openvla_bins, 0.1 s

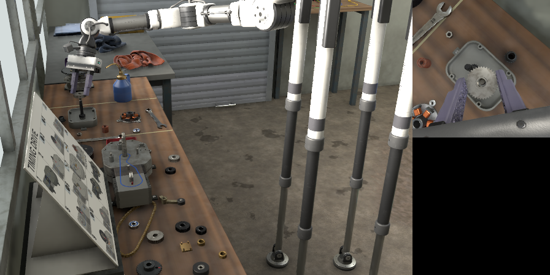R -440 -161 1676, -15 99 -2, -95 -14 29, 41. Base. Camera 690, 0 -90 -43

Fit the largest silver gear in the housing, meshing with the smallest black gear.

127 132 130 128 128 128 71 128 128 128
